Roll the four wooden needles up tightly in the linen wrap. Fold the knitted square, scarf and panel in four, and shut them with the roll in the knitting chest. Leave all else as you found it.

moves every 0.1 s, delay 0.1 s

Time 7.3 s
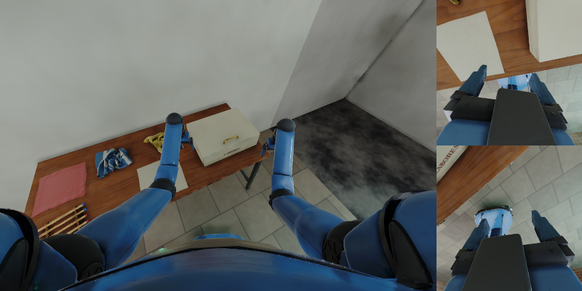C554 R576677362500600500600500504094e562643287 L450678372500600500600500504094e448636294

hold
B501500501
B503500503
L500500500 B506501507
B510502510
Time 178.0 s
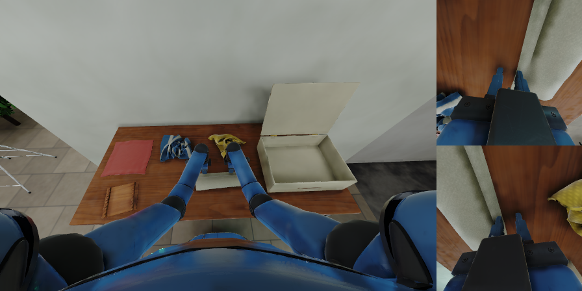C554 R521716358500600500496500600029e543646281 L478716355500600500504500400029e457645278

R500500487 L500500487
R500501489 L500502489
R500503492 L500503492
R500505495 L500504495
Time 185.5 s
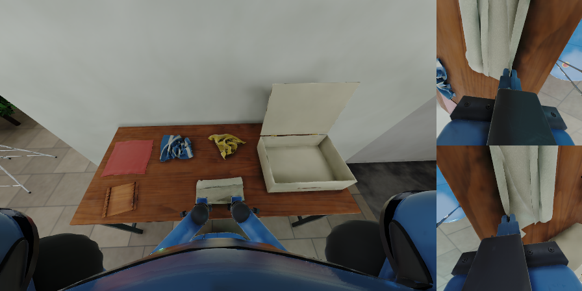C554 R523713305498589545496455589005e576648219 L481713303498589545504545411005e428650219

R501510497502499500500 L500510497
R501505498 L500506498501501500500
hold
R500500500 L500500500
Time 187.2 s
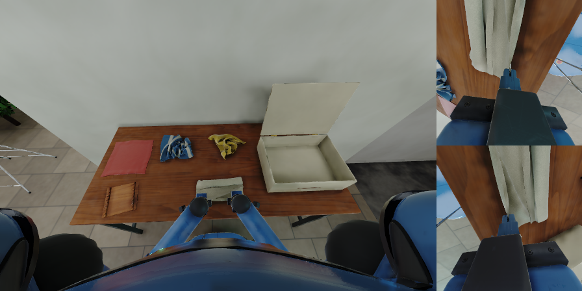C554 R523705310498594533496467594002e568651223 L481705307499594533504533406002e434652222

R499482516493500499500 L500482514493500500500
R499484519493500500500 L500484517493500500500
R499485521493500500500 L499485520493500500500
R499487523493500499500 L499488522493500500500
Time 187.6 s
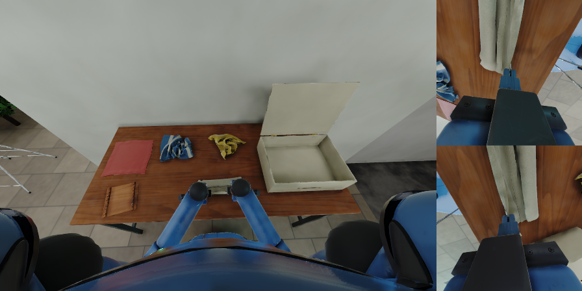C554 R522697318499597524496476597002e559654234 L481697314499597523504523403002e442654232

R499489524493500499500 L499490523493500500500
R499492525494500500500 L499492525494500500500
R499495526495500500500 L499494526495500500500
R499498526495500499500 L499497526496500500500
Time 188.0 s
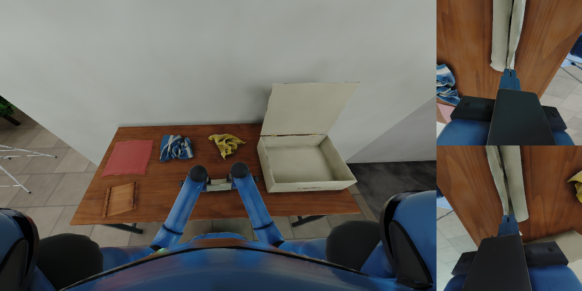C554 R522694327499599515495485599002e554654245 L480694323500599515504515401002e448654242

R500501525496500499500 L499501526496500500500
R499503524496500500500 L499504525496500500500
R499506524496500500500 L499506523496500500500
R499508522496500500500 L499508522496500500500
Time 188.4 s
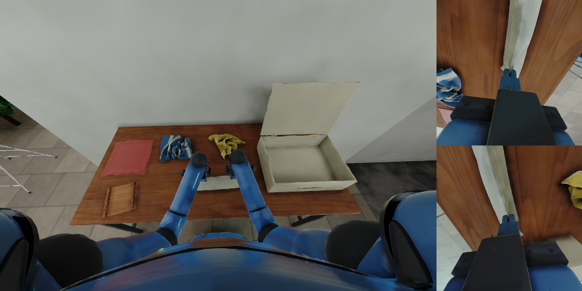C554 R521695340500600508495492600002e548652261 L480695336500600507504507400002e453652257

R499510520495500500500 L499510520496500500500
R499512518495500500500 L499512518496500500500
R499513516496500500500 L499513516496500500500
R500514514 L499514514
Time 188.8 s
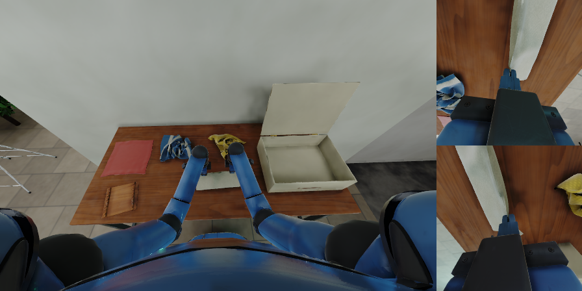C554 R521701348500600500495500600002e545649272 L479701344500600501504501400002e455649267

R500515511 L500515511
R499515509 L500515509500500500500
R500515507 L500515507
R500514505 L500514505
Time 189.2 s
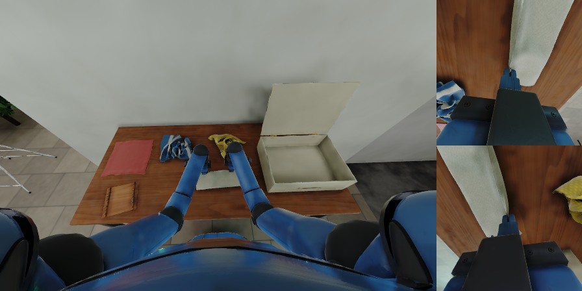C554 R521708352500600500495500600002e544648276 L479708348500600500504500400002e456648272

R500513503 L500513503
R500512502 L500512502
R500511501 L500511501
R500510500 L500510500
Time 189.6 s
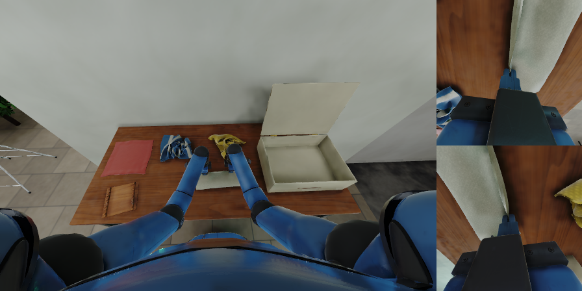C554 R521713353500600500495500600002e544647277 L479714349500600500504500400002e457647273

R500508500 L500508500
R500504500 L500504500
hold
hold
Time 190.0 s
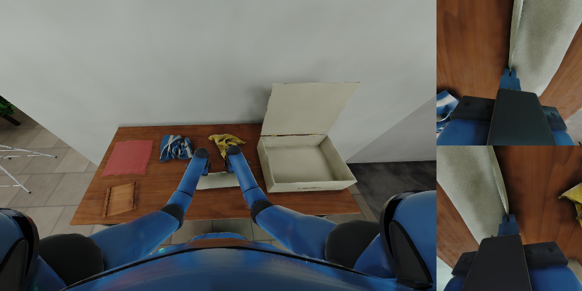C554 R521716354500600500495500600002e544647277 L479716350500600500504500400002e457647273

R500500500
hold
hold
hold
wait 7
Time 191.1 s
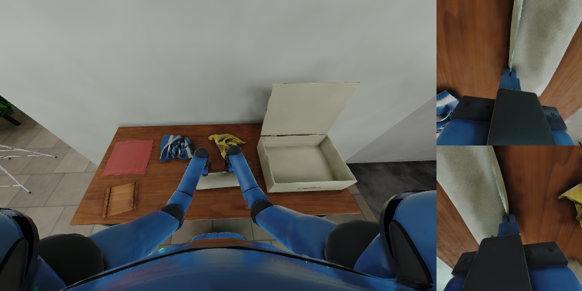C554 R521716354500600500495500600002e544647278 L479716349500600500504500400002e457647273

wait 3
R500500501 L500500501
R500500503 L500501503
R499500504 L499501504
R499501505 L499501504
R500501505 L500501504
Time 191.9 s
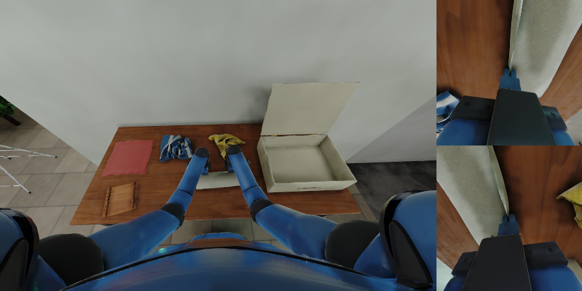C554 R520716355500600500495500600002e543646279 L479716351500600500504500400002e457646275

R500501505 L500500504
R500500505 L500500505
R500500505 L500500505
R500500504 L500501504
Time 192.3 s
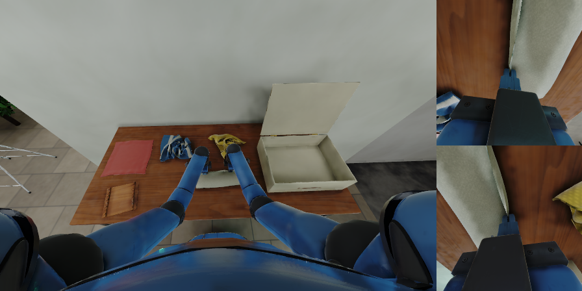C554 R520716357500600500495500600002e543646281 L479716353500600500504500400002e457646277

R500501503 L499501503
R500501503 L499500503
R500500503
L500500501
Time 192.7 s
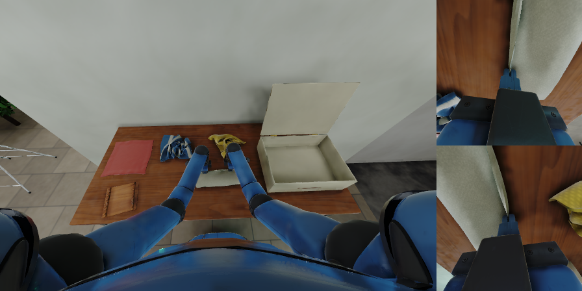C554 R520717359500600500495500600002e543645283 L479717354500600500504500400002e458645278

hold
hold
hold
hold
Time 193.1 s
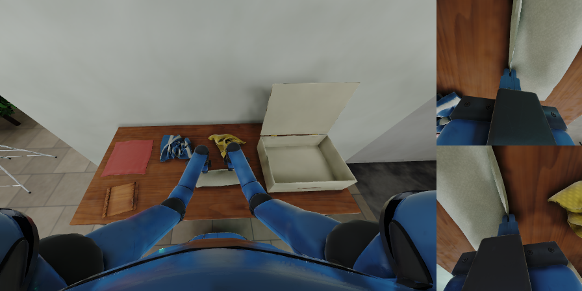C554 R520717359500600500495500600002e543645283 L479717355500600500504500400002e458645279

hold
hold
hold
hold
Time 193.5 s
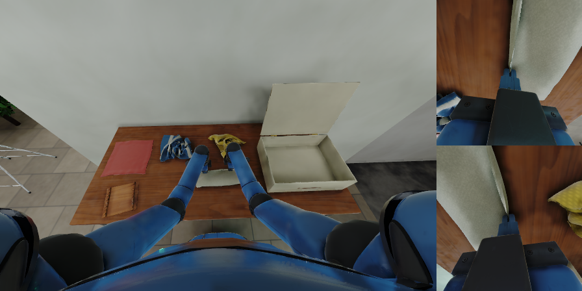C554 R520717359500600500495500600002e543645283 L479717355500600500504500400002e458645279

hold
hold
hold
hold
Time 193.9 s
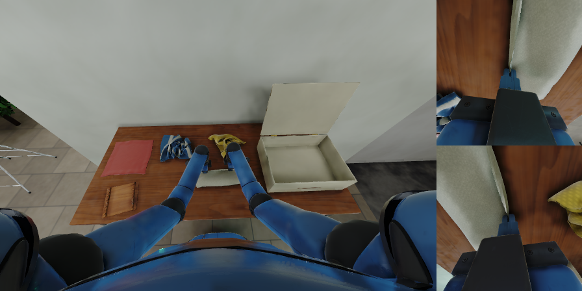C554 R520717359500600500495500600002e543645283 L479717355500600500504500400002e458645279

hold
hold
hold
R500502500 L500502500
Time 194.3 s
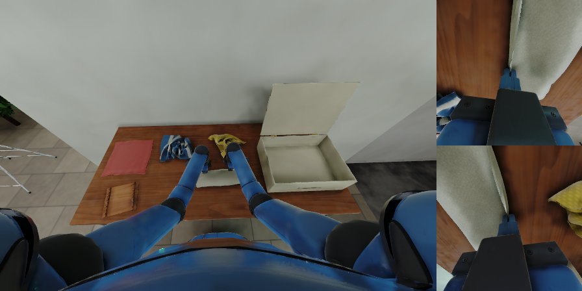C554 R520717359500600500495500600002e543645283 L479717355500600500504500400002e458645279

R500503500 L500504500
L500503500
R500501499500500500510 L500502500500500499510
R500501500500500500506 L500501499500500499506
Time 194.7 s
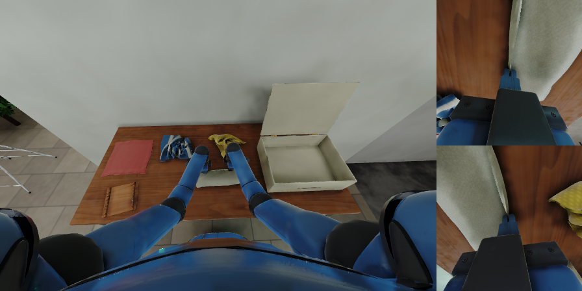C554 R520717359500600500495500600002e543644284 L479718355500600500504500400002e458644279

R500501500499500500510 L500500499500500500510
R500500501 L500500501
R500500501500500500506 L500500502500500500506
R500500502 L500501502
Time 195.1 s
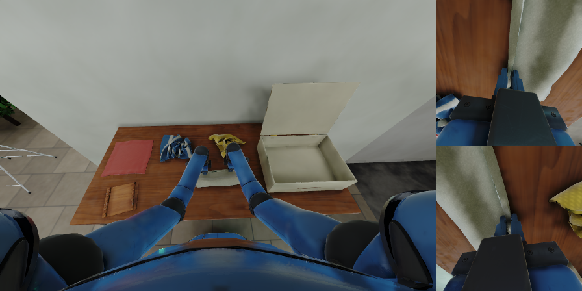C554 R520718359500600500495500600018e543644284 L479718355500600500504500400007e458644279

R500500502500500500506 L500501502500500500515
R500500503 L500501502
R500501504500500500506 L500501503500500500506
R500501504 L500501504
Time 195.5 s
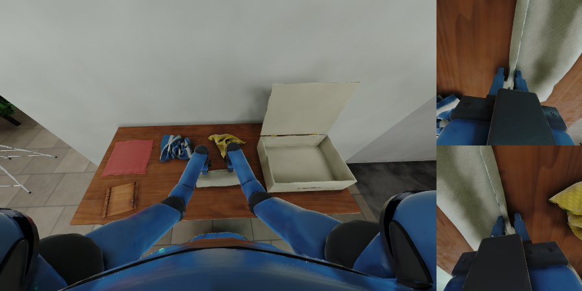C554 R520718360500600500495500600024e542644285 L479718356500600500504500400024e458644280

R500501504 L500501504
R500501504 L500502504
R500501503 L500501504
R500501503 L500501503
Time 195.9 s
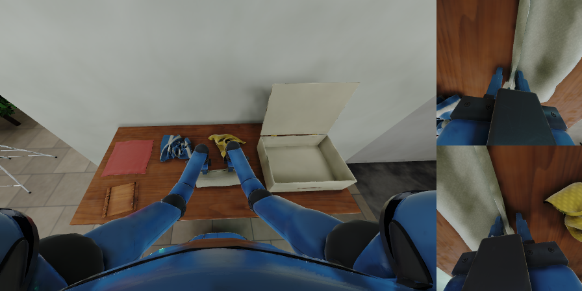C554 R520718362500600500495500600030e542642288 L479718358500600500504500400030e458643283

R500502503 L500501503
R500501502
hold
hold
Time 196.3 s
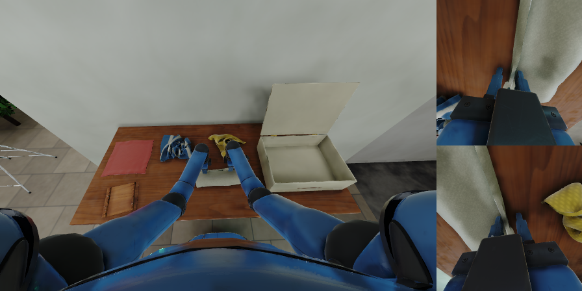C554 R520718363500600500495500600030e542642288 L479718358500600500504500400030e458642283

R500496501 L500497500
R500491501501500500503 L500491500500500500503
R500484500 L500484500
R500479498500500500508 L500480498500500500508
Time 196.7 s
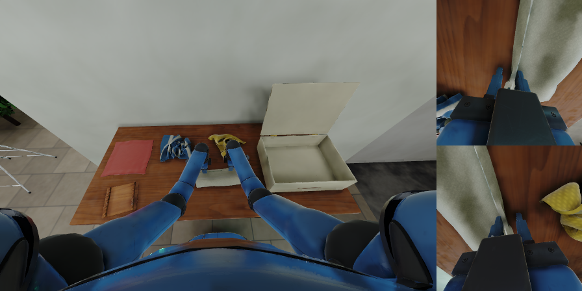C554 R520715363500600500495500600031e542643286 L479715358500600500504500400030e458643282

R500478491 L501479492
R500481483500500500508 L503481486500500500507
R499489477 L504488480
R499496473499500500507 L505495475500500500508
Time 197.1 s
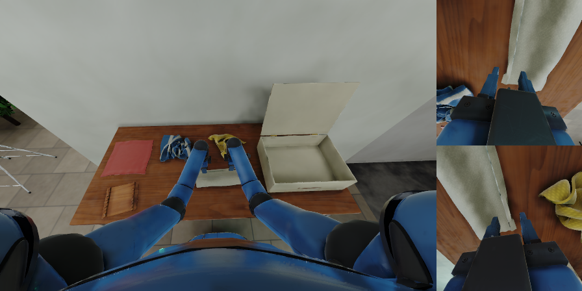C554 R520707358500600501495499600046e543646280 L479707354500600500504500400045e457646276

R499500471 L505499473
R500500472500500500506 L505500473500500500506
R500500474 L504500475
R500500477500500500503 L504500478499500500503
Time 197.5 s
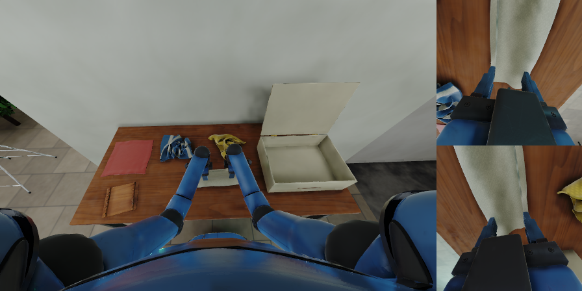C554 R520706346500600501495499600059e546651269 L482706342500600501504501400059e456650265

R500500482 L504501483
R500500488 L502501488
R500501494 L501500494
hold
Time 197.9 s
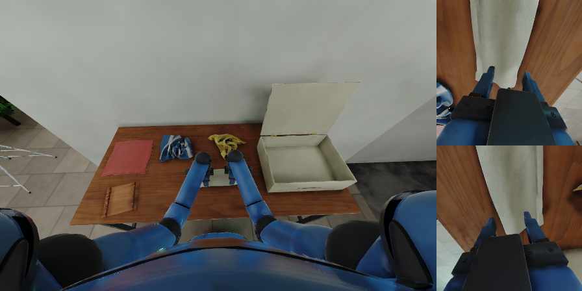C554 R520706339500600501495499600062e547652264 L483706336500600500504500400062e455651261

hold
hold
hold
R500503499 L501503499
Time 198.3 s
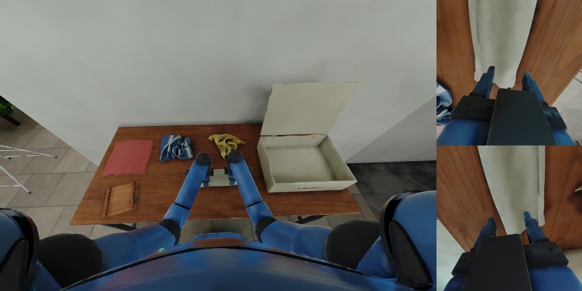C554 R520707339500600500495500600062e547652263 L483707336500600500504500400062e455651261

R500506498 L501507499
R500509498 L500510500
R500511499 L500510500
R500512500 L500510500
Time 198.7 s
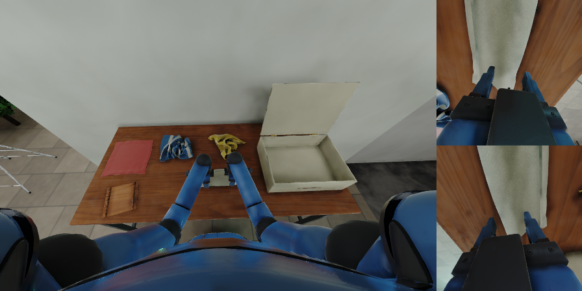C554 R520710338500600500495500600062e547652263 L483710336500600500504500400062e455651261

R500511500 L500511499
R500509500 L500510500
R500507500 L500508500
R500506500 L500506500
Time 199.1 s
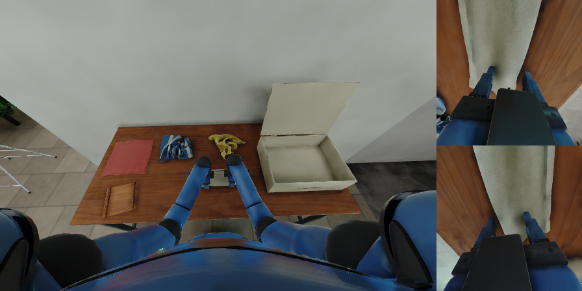C554 R520715338500600500495500600062e547652263 L483715336500600500504500400062e455651261

R500506500 L500506500
R500504500 L500504500
R500503500 L500502500
R500502500 L500502500
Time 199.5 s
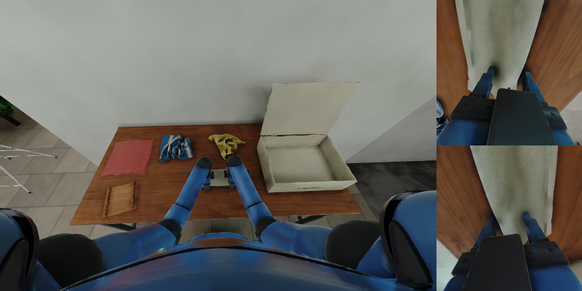C554 R520717338500600500495500600062e547652263 L483717336500600500504500400062e455651261

L500502500
hold
R500500500
R500501499500500500497 L500500499500500500497
hold
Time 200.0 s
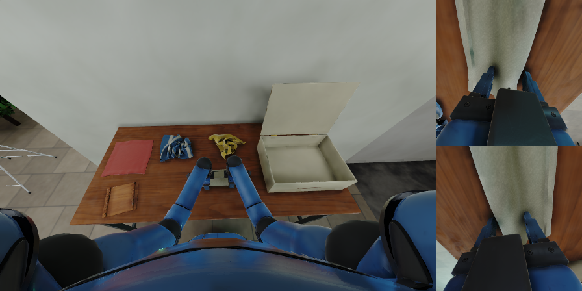C554 R520717338500600500495500600062e547652263 L483717336500600500504500400062e455651261

hold
hold
hold
hold
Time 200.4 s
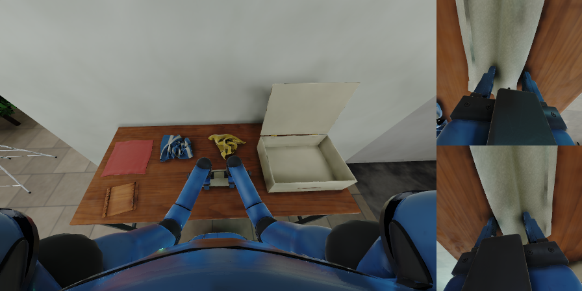C554 R520717338500600500495500600059e547652263 L483717335500600500504500400059e455651261

R500500500500500500497 L500500500500500500497
hold
R500499500500500500497 L500500500500500500497
hold
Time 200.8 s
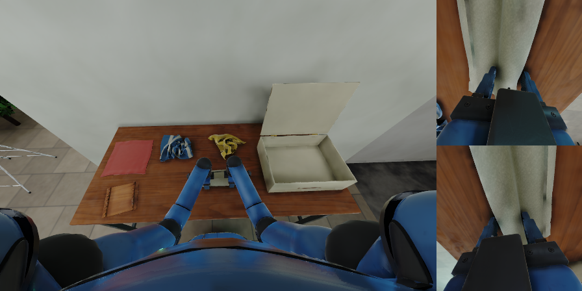C554 R520717338500600500495500600053e547652263 L483718335500600500504500400053e455651261

R500500500500500500497 L500499500500500500497
hold
hold
L500500500
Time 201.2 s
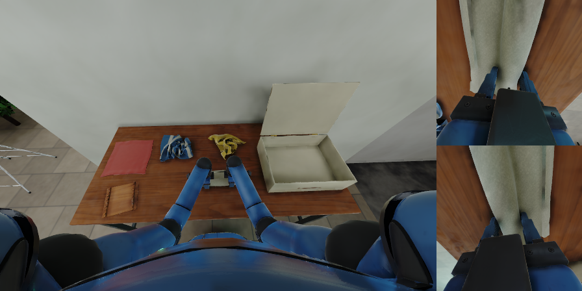C554 R520717338500600500495500600050e547652263 L483717336500600500504500400050e455651261

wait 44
R500500500500500500497 L500500500500500500497
hold
hold
hold
hold
R500499500500500500497 L500500500500500500497
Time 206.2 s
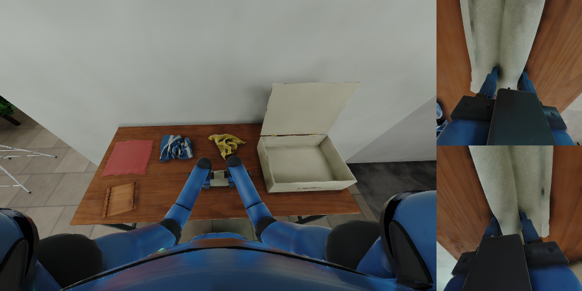C554 R520717338500600500495500600047e547652263 L483717336500600500504500400047e455651261

hold
hold
R500500500500500500497 L500499499500500500497
hold
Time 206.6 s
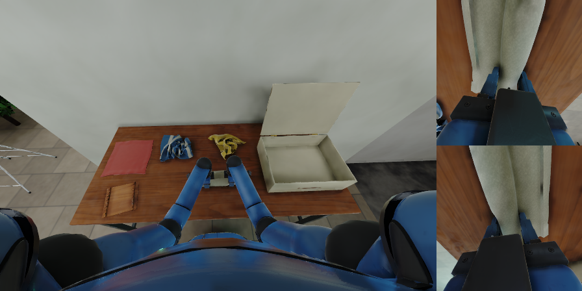C554 R520717338500600500495500600042e547652263 L483717336500600500504500400042e455651261

hold
R500500500500500500497 L500500500500500500497
hold
L500500500500500500497
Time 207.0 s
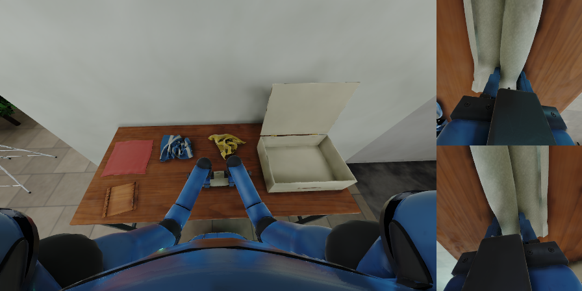C554 R520717338500600500495500600041e547652263 L483717336500600500504500400039e455651261

R500500499 L500500499
R500500498 L500500498
hold
R500500498 L500500498
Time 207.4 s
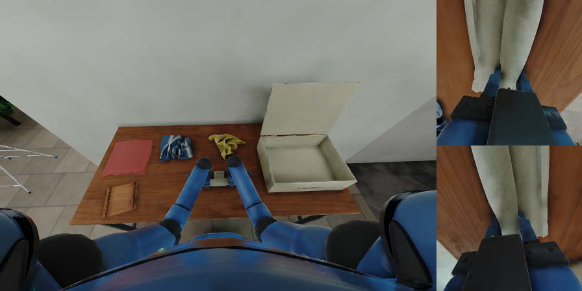C554 R520717338500600500495500600041e547652263 L483717335500600500505500400038e455651261

L500500497
R500500498 L500500497
L500500498
R500500499 L500500498
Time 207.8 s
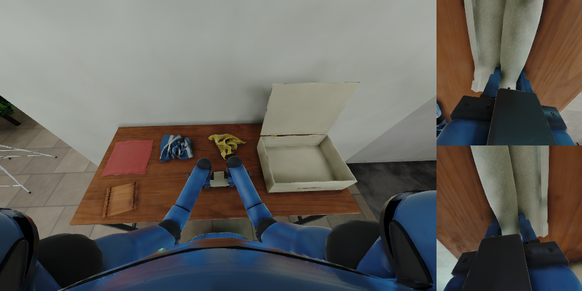C554 R520717337500600500495500600041e548652262 L483717334500600500505500400038e455652260

R500500499 L500500498
R500500499
L500500499
hold
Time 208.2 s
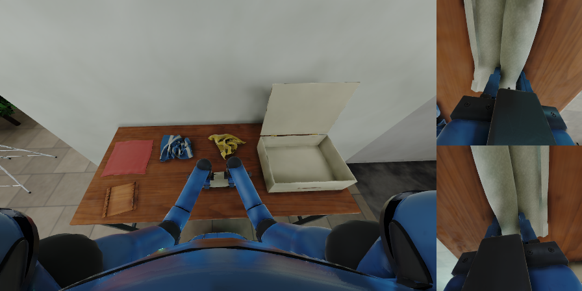C554 R520717337500600500495500600041e548652262 L483717334500600500505500400038e454652260

hold
hold
hold
hold
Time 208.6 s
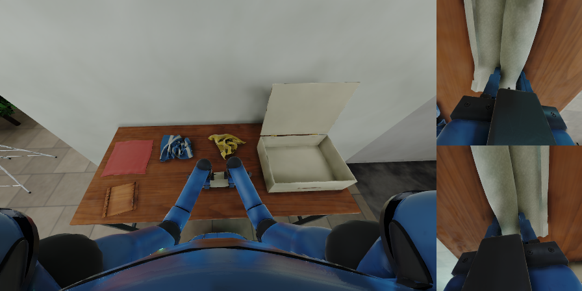C554 R520717337500600500495500600041e548652262 L483717334500600500505500400038e454652260

hold
hold
hold
hold
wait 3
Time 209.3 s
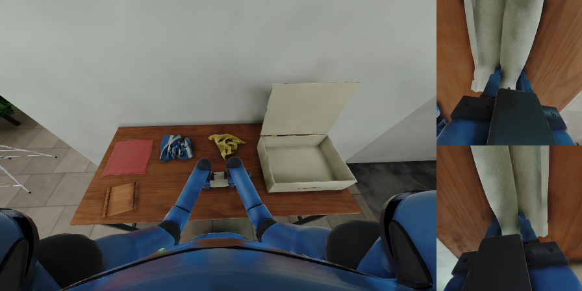C554 R520717337500600500495500600041e548652262 L483717334500600500505500400038e454652260

hold
hold
hold
hold
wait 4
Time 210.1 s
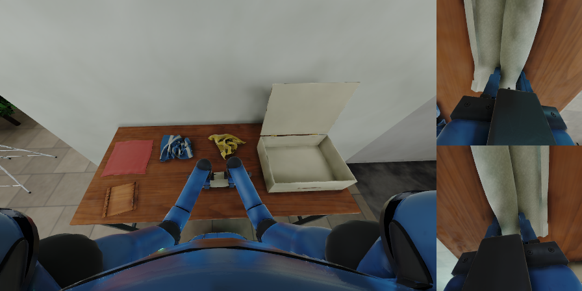C554 R520717337500600500495500600041e548652262 L483717334500600500505500400038e454652260

hold
hold
hold
hold
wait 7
